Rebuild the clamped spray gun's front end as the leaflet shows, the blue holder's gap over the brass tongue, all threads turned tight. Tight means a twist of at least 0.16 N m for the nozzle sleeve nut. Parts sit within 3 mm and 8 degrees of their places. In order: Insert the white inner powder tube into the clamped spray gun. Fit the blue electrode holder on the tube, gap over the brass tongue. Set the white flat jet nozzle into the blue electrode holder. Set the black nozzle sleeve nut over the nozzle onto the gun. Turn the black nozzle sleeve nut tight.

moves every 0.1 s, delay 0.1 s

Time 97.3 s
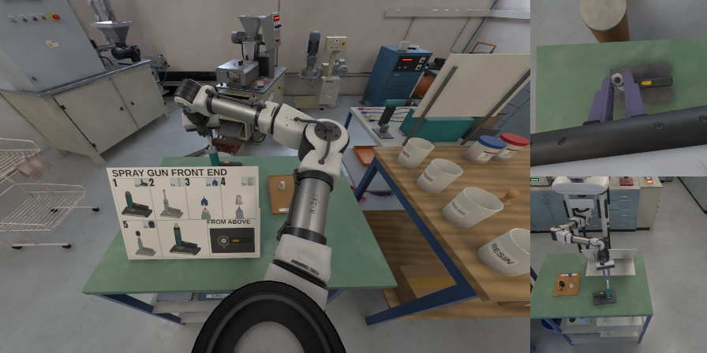C545 R440593403488582555598500522014e528556330

R500506500
R500505500
R500505500
R500506500
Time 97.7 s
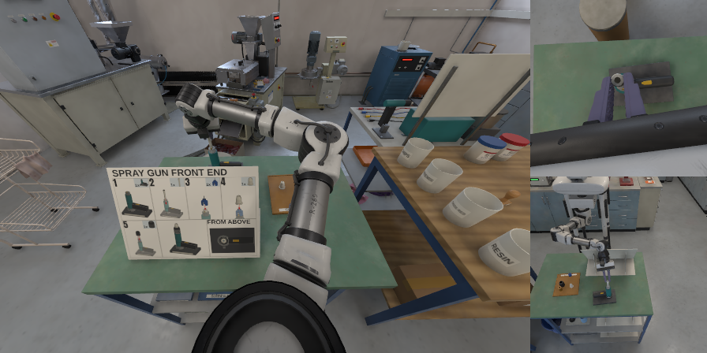C545 R440596403488582555598500522014e528557330

R500506500
R500506500
R500506499e502500499
R500506499e502500499
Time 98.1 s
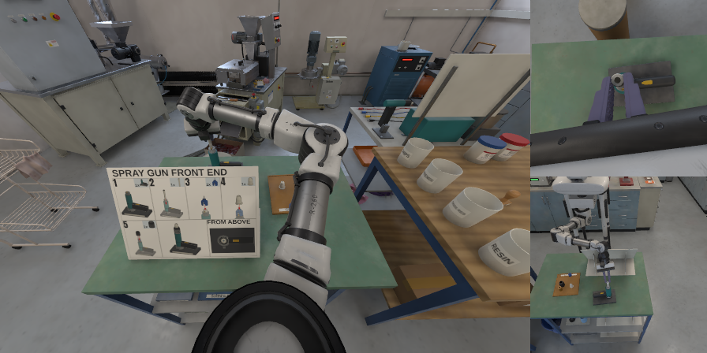C545 R440598403488582555598500522014e528558330

R500506500e501501500
R499506500
R499506500
R500506499
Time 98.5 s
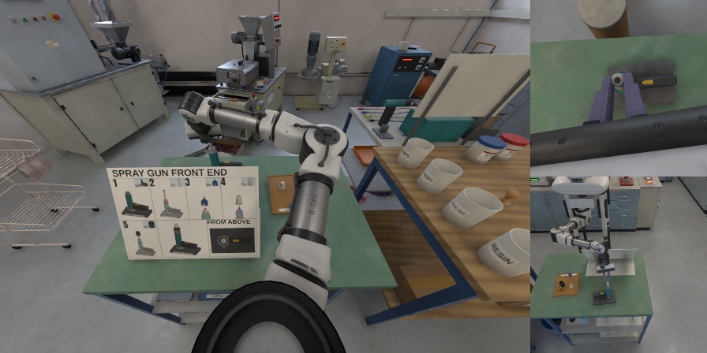C545 R440601403488582555598500522014e528559331

R500506499
R500507500
R499507500
R499506499
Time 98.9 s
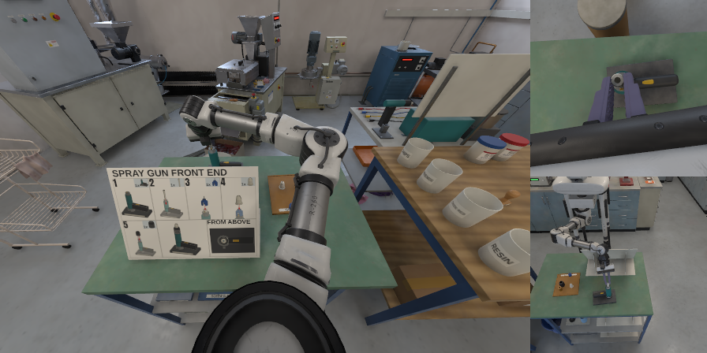C545 R441603403487582555598500522014e529560331

R499506499
R499507499
R499508499
R499507499
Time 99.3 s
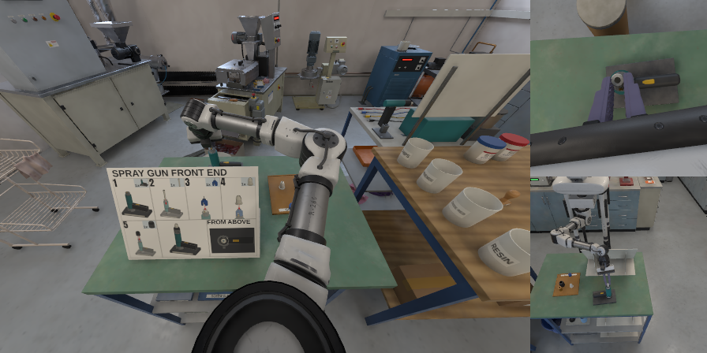C545 R440606403487582556598500522014e529562331

R499507499500499500500
R499507499
R499506499
R499500500
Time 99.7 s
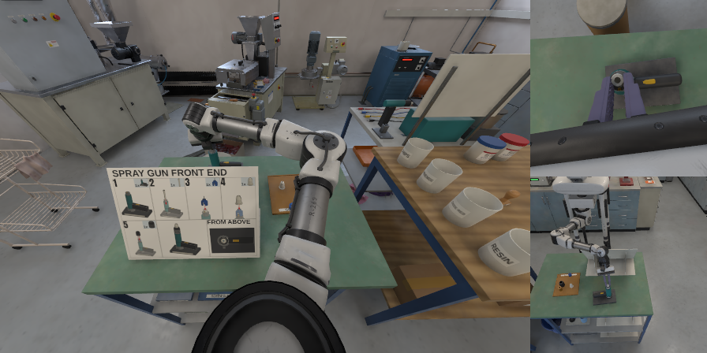C545 R440607403487582556598500522014e529563331

R499500500499500500500
hold
hold
hold
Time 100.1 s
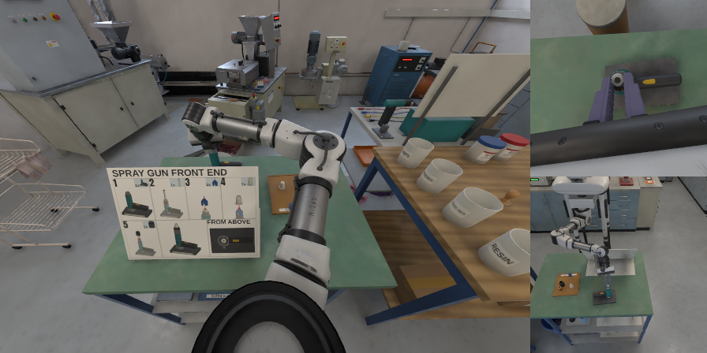C545 R441607403487582556598500522014e529563331

hold
R499500499500500500517
hold
hold
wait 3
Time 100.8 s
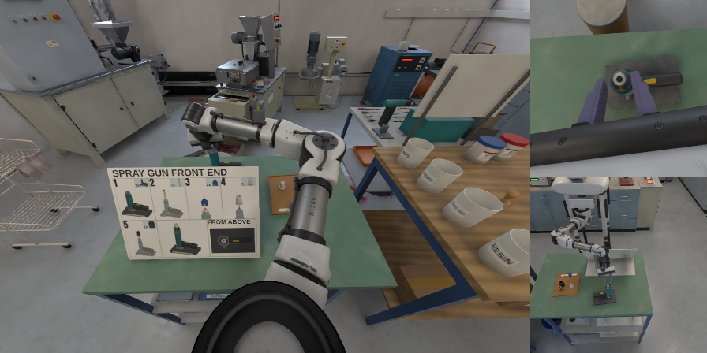C545 R440607403487582556598500522031e529563331

R501494500497500499515
R501482498491499498500
R501468497486497497500
R503458495483494496500e481479501
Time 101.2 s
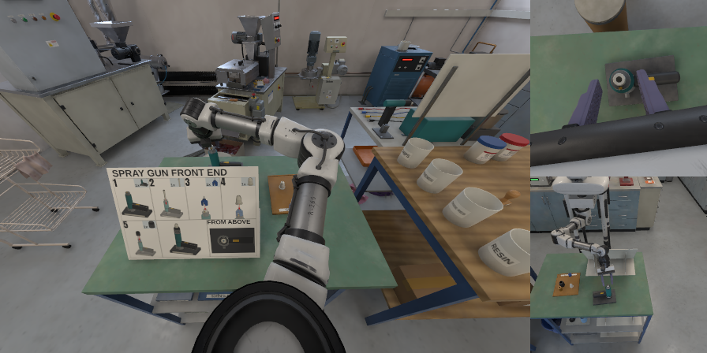C545 R441602402488587549597500523046e526560332

R506452494483491495500e479476500
R510449493484490495500e478476499
R516449492484489495500e478477498
R523451490484489494500e479477496
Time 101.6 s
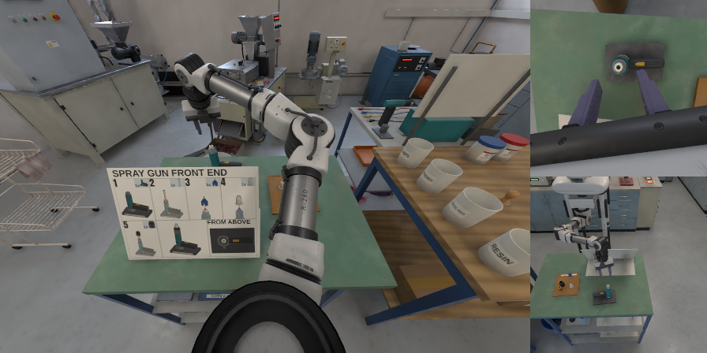C545 R444582400490596525594500535046e517550331

R531455488485489493500e483478495
R538461485485489492500e488480494
R544469483488490493500e502484493
R548478482494490496500e525489490
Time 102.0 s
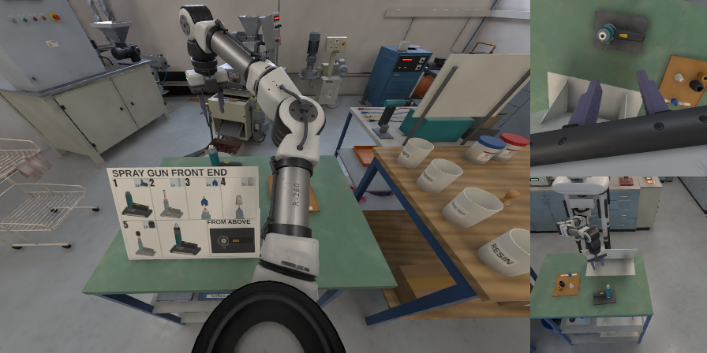C545 R457564394498600503587501550046e513541329

R551487481499490499500e544495487
R552495479500490500500e552500483
R551504477500490500500e554506481
R549512476500489500500e553509479
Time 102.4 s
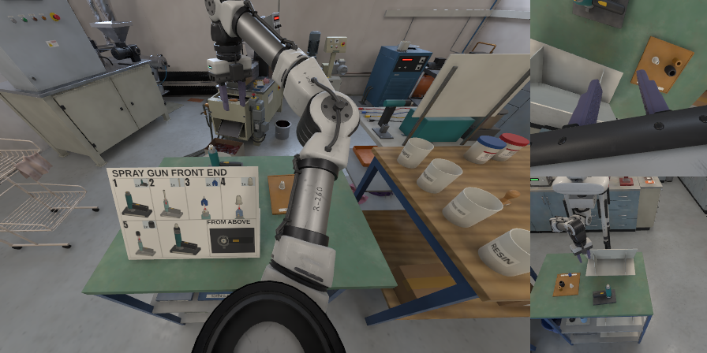C545 R478559386499600500578500562046e533541322

R547518476500489500500e551505473
R545523475500490500500e548506470
R542528474499490500500e545512470
R538533475499490500500e541509467
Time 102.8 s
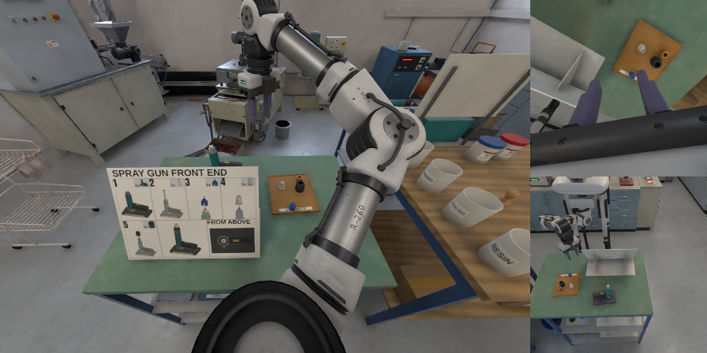C545 R495565377500600501569500572046e550543313

R535536477500490500500e537510467
R532539477500490500500e534519471
R528542478500489500500e530518471
R525545480500489500500e525512470
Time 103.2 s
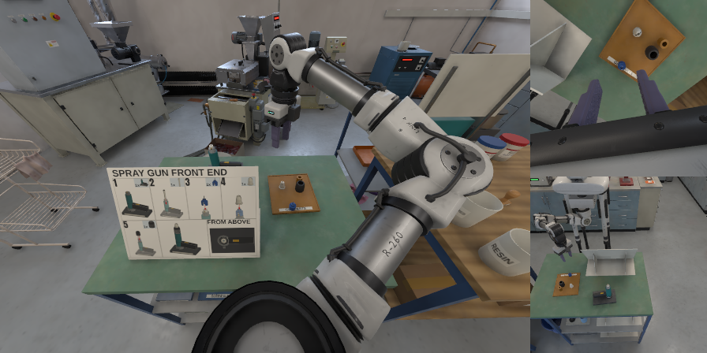C545 R512583365500600500556500583046e569551297

R522547482499489500500e522516474
R519549484499490500500e519524480
R516551486500490500500e517527482
R513551488500490500500e514528485
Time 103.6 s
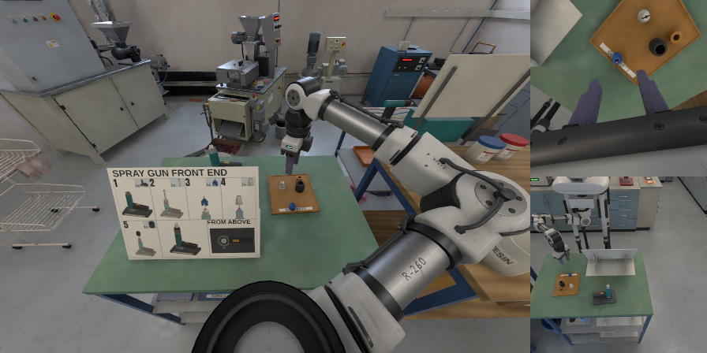C545 R521603358500600500542500591046e577560287

R509547491500490500500e510528490
R505543494500492500500e507524493
R503539496500493500500e504520496
R502533498500494500500e503516497
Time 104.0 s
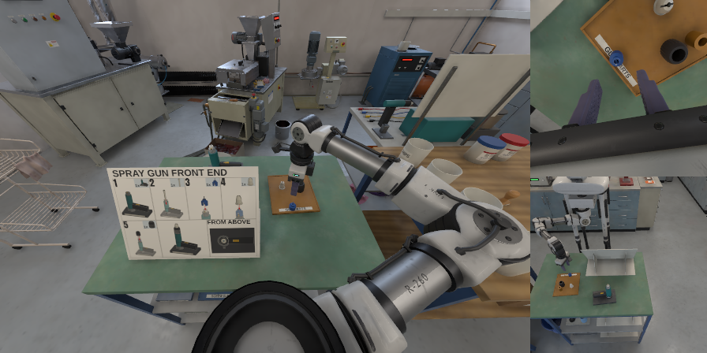C545 R524623354500600500530501595046e581570284

R501525499500495500500
R501514500
R500506500500499500500
hold
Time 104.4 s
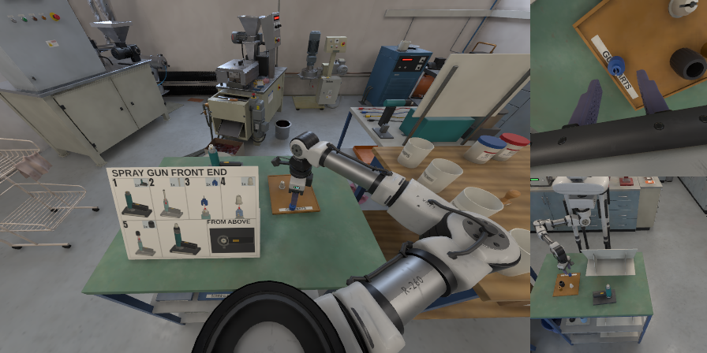C545 R525631354500600499524501597046e581573284

hold
hold
R499510498
R499520497
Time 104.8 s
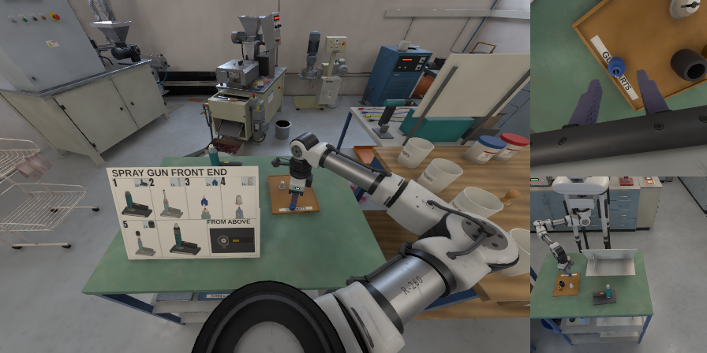C545 R525632354500600500524500597046e581573284

R499524498
R500521499
R499516500
R500511500
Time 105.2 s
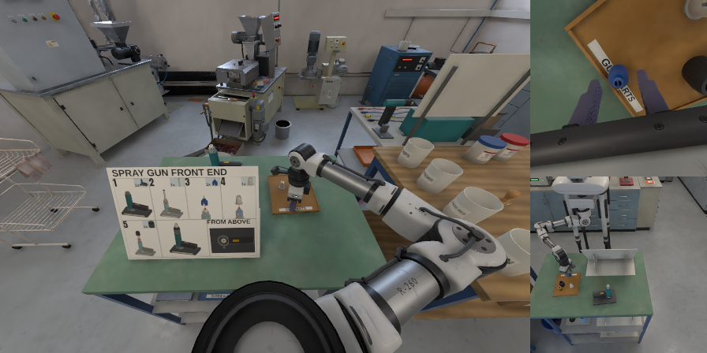C545 R524642353500600499524501597046e581579283

R500506500
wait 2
R500500500500500500460
R500500500500500500460
R500500500500500500460
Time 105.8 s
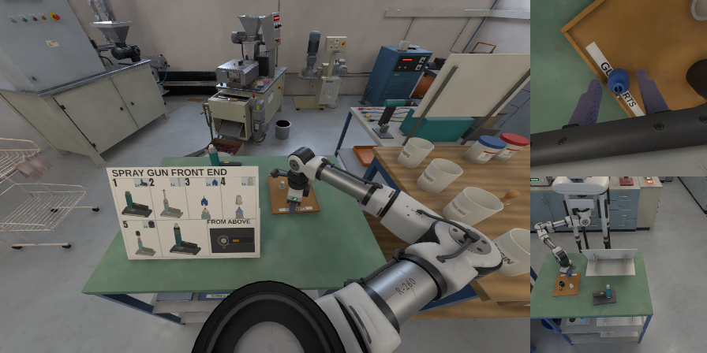C545 R524643353500600499524501597046e581580283

hold
R500500500500500500462
hold
hold
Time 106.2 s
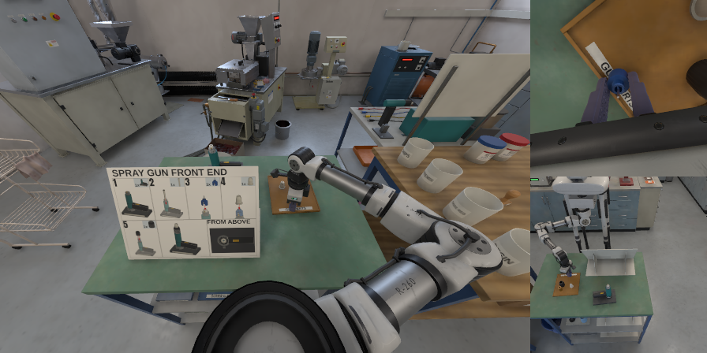C545 R524643353500600499524501597025e581580283

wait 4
R498487505500502500500e499490504
R494475511500505500500
R487469522500510499500
R479471531500513500500
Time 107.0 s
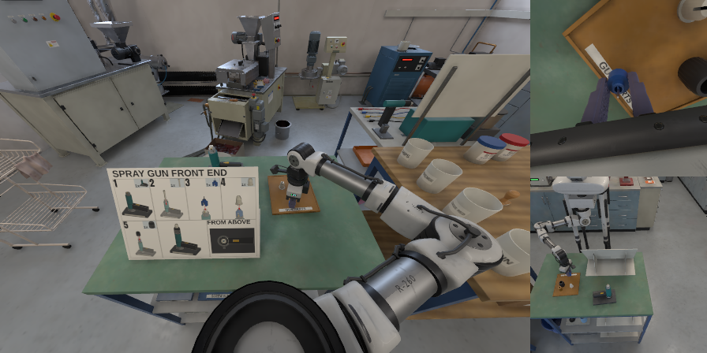C545 R523637356500600499529501596025e579576288

R473472536500515500500e477484538
R469473537500515500500e473483539
R466473537500516499500e469483539
R463474536501516500500e466485538
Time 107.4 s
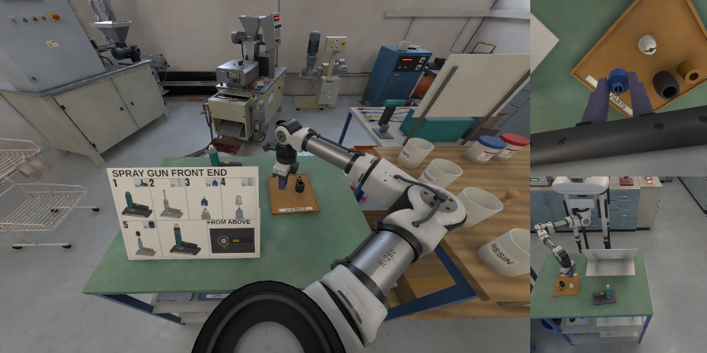C545 R511625371500600499549501587025e567569305

R461476534501516500500
R460477531500515500500
R458477529500515500500
R456477528501516500500e458486528
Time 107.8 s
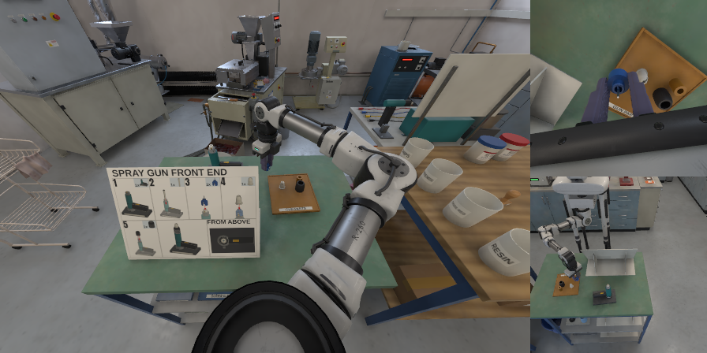C545 R495615385500600499567501574025e551564319

R455479526501516499500e454484526
R453480524500516499500e451488524
R451481521500516500500e450490521
R450482519501516500500
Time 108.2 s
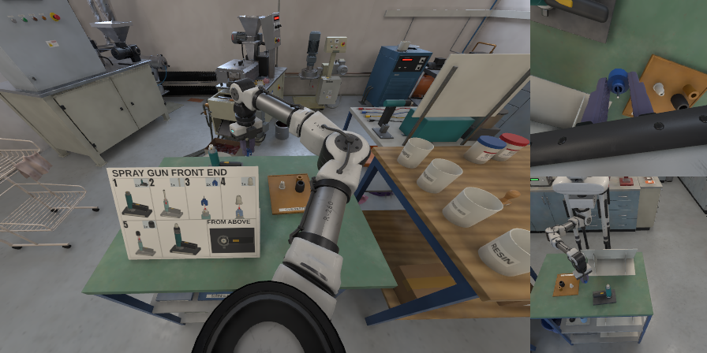C545 R478607395500600499581500558025e536560328

R450485516501515500500
R451488512501514500500
R454492509501513499500e452495508
R459495506500512499500e456496504
